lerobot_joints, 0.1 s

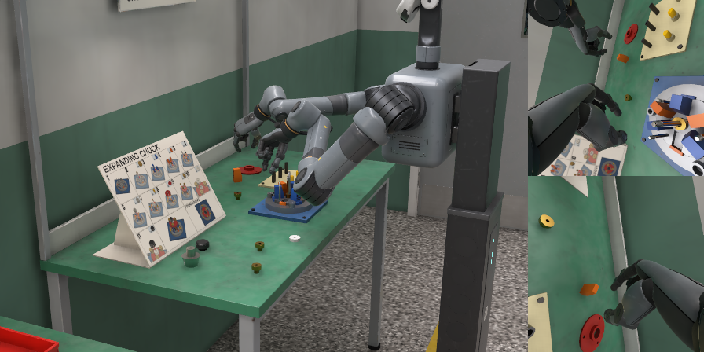R joints 53 44 -54 80 38 -56 1, 742 -217 136, 24 -42 -88, 79 61 -8, 22, tips 17 20 123, 26 73 125, 6 44 75, -13 41 66. L joints 37 15 -54 105 0 -96 27, 546 -9 141, 16 41 -90, -89 45 4, 16, tips 17 -24 124, 25 -69 125, 6 -44 73, -13 -40 65. Torso joints 697. Base. Camera -458 1934 813, 44 -84 -31, -89 -46 0
{"right_j1.pos": 52.5, "right_j2.pos": 44.4, "right_j3.pos": -53.8, "right_j4.pos": 80.4, "right_j5.pos": 38.4, "right_j6.pos": -56.0, "right_j7.pos": 1.4, "right_grip.pos": 23, "right_thumb_x.pos": 16.5, "right_thumb_y.pos": 19.7, "right_thumb_z.pos": 123.2, "right_index_x.pos": 25.9, "right_index_y.pos": 72.8, "right_index_z.pos": 125.1, "right_middle_x.pos": 5.6, "right_middle_y.pos": 43.9, "right_middle_z.pos": 74.9, "right_ring_x.pos": -13.1, "right_ring_y.pos": 40.6, "right_ring_z.pos": 66.3, "left_j1.pos": 36.8, "left_j2.pos": 15.2, "left_j3.pos": -53.8, "left_j4.pos": 104.8, "left_j5.pos": -0.3, "left_j6.pos": -95.5, "left_j7.pos": 27.3, "left_grip.pos": 16, "left_thumb_x.pos": 16.5, "left_thumb_y.pos": -23.8, "left_thumb_z.pos": 123.5, "left_index_x.pos": 25.5, "left_index_y.pos": -68.6, "left_index_z.pos": 124.7, "left_middle_x.pos": 5.6, "left_middle_y.pos": -43.5, "left_middle_z.pos": 73.5, "left_ring_x.pos": -13.2, "left_ring_y.pos": -40.5, "left_ring_z.pos": 64.9, "t1.pos": 696.7, "forward.pos": 0.0, "left.pos": 0.0, "turn_left.pos": 0.0}

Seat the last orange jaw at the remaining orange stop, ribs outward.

{"right_j1.pos": 55.2, "right_j2.pos": 36.4, "right_j3.pos": -57.1, "right_j4.pos": 68.9, "right_j5.pos": 30.2, "right_j6.pos": -54.0, "right_j7.pos": 6.9, "right_grip.pos": 23, "right_thumb_x.pos": 16.6, "right_thumb_y.pos": 20.0, "right_thumb_z.pos": 123.2, "right_index_x.pos": 25.5, "right_index_y.pos": 72.0, "right_index_z.pos": 125.0, "right_middle_x.pos": 5.6, "right_middle_y.pos": 44.1, "right_middle_z.pos": 74.5, "right_ring_x.pos": -13.2, "right_ring_y.pos": 40.6, "right_ring_z.pos": 66.4, "left_j1.pos": 34.0, "left_j2.pos": 23.0, "left_j3.pos": -47.2, "left_j4.pos": 111.4, "left_j5.pos": 12.3, "left_j6.pos": -85.3, "left_j7.pos": 13.9, "left_grip.pos": 16, "left_thumb_x.pos": 16.6, "left_thumb_y.pos": -23.2, "left_thumb_z.pos": 123.5, "left_index_x.pos": 25.1, "left_index_y.pos": -68.4, "left_index_z.pos": 125.2, "left_middle_x.pos": 5.6, "left_middle_y.pos": -43.7, "left_middle_z.pos": 73.8, "left_ring_x.pos": -13.3, "left_ring_y.pos": -40.3, "left_ring_z.pos": 66.1, "t1.pos": 696.4, "forward.pos": 0.0, "left.pos": 0.0, "turn_left.pos": 0.0}
